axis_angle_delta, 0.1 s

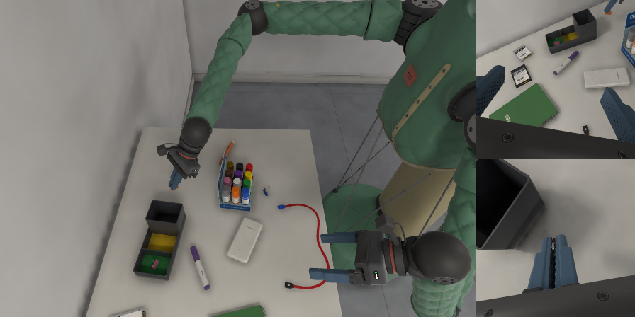R 901 128 89, 44 29 -85, 56 -83 1, 3. L 537 468 297, 85 -25 -46, -46 -77 -44, 110. Base. Camera 727 701 917, -4 -63 -78, -100 6 0

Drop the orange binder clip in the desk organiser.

right position: -0.3 1.4 5.0; rotation: -0.05 0.03 -1.00 6.1; gripper: 0.0
left position: 0.0 0.0 0.0; rotation: 0.79 0.61 0.07 0.1
base: 0.0 0.0 0.0
